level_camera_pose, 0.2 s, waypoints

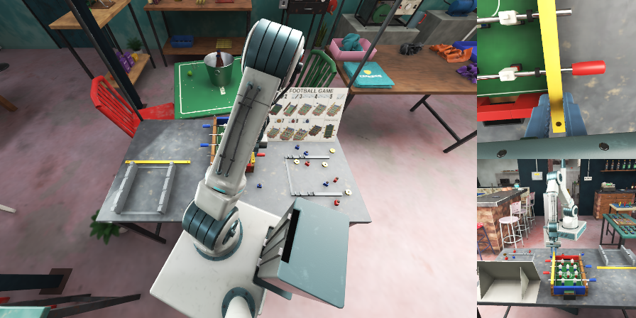R 71 698 498, 0 100 -1, 100 0 2, 15. Base. Head -67 56. Camera 813, 0 83 56, 100 0 0
R518674375500600499600500502015 B500500500 E500500

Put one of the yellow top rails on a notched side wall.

R518675375500600499600500502007
